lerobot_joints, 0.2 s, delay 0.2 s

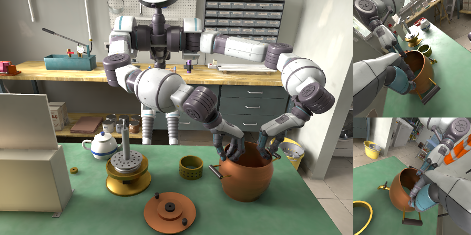R joints 103 -4 -84 45 110 -66 -59, 804 277 984, 0 1 -100, -18 98 0, 0, tips 21 52 152, 29 69 154, 6 71 154. L joints 105 59 -90 68 125 -73 -78, 772 447 982, -1 0 -100, -17 99 0, 0, tips 21 -51 152, 29 -69 154, 6 -70 154. Torso joints 486. Base. Camera 1518 78 1482, -90 2 -43, 1 100 2
{"right_j1.pos": 103.4, "right_j2.pos": -3.9, "right_j3.pos": -83.8, "right_j4.pos": 45.3, "right_j5.pos": 109.9, "right_j6.pos": -66.5, "right_j7.pos": -58.5, "right_grip.pos": 0, "right_thumb_x.pos": 21.2, "right_thumb_y.pos": 52.4, "right_thumb_z.pos": 151.6, "right_index_x.pos": 29.2, "right_index_y.pos": 68.9, "right_index_z.pos": 154.2, "right_middle_x.pos": 5.8, "right_middle_y.pos": 71.4, "right_middle_z.pos": 153.7, "left_j1.pos": 105.2, "left_j2.pos": 58.6, "left_j3.pos": -89.9, "left_j4.pos": 68.0, "left_j5.pos": 125.3, "left_j6.pos": -73.2, "left_j7.pos": -78.2, "left_grip.pos": 0, "left_thumb_x.pos": 21.4, "left_thumb_y.pos": -51.0, "left_thumb_z.pos": 152.1, "left_index_x.pos": 29.3, "left_index_y.pos": -69.1, "left_index_z.pos": 153.8, "left_middle_x.pos": 5.8, "left_middle_y.pos": -70.2, "left_middle_z.pos": 154.1, "t1.pos": 485.8, "forward.pos": 0.0, "left.pos": 0.0, "turn_left.pos": 0.0}

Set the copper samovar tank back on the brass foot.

{"right_j1.pos": 104.2, "right_j2.pos": -3.3, "right_j3.pos": -83.4, "right_j4.pos": 46.6, "right_j5.pos": 109.7, "right_j6.pos": -67.0, "right_j7.pos": -57.4, "right_grip.pos": 0, "right_thumb_x.pos": 24.5, "right_thumb_y.pos": 75.4, "right_thumb_z.pos": 141.2, "right_index_x.pos": 28.9, "right_index_y.pos": 51.5, "right_index_z.pos": 146.6, "right_middle_x.pos": 6.3, "right_middle_y.pos": 63.7, "right_middle_z.pos": 150.5, "left_j1.pos": 106.0, "left_j2.pos": 58.8, "left_j3.pos": -89.4, "left_j4.pos": 68.5, "left_j5.pos": 125.0, "left_j6.pos": -74.1, "left_j7.pos": -77.3, "left_grip.pos": 0, "left_thumb_x.pos": 24.7, "left_thumb_y.pos": -75.3, "left_thumb_z.pos": 141.7, "left_index_x.pos": 29.0, "left_index_y.pos": -53.0, "left_index_z.pos": 147.1, "left_middle_x.pos": 6.3, "left_middle_y.pos": -61.4, "left_middle_z.pos": 149.8, "t1.pos": 486.0, "forward.pos": 0.0, "left.pos": -0.1, "turn_left.pos": 0.0}
